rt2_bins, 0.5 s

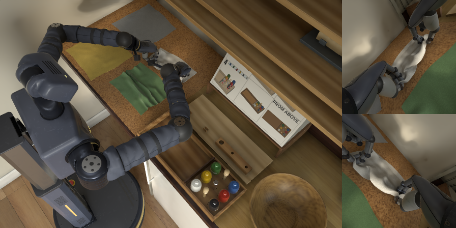R 629 100 14, 6 3 -100, 89 45 7, 0, tips 16 43 122, 23 57 124, 6 58 124, -9 41 57, -21 40 52. L 573 262 14, 6 0 -100, -99 14 -6, 0, tips 17 -42 122, 24 -56 124, 5 -55 123, -10 -42 56, -22 -41 51. Base. Camera 67 -691 1332, 27 42 -87, 84 -55 0

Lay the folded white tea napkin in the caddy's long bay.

0 130 130 128 129 127 128 255 128 129 128 128 127 127 128 128 128 128 129 127 128 129 127 131 127 128 127 126 128 255 127 127 128 127 130 127 128 129 128 128 128 128 128 128 128 128 128 128
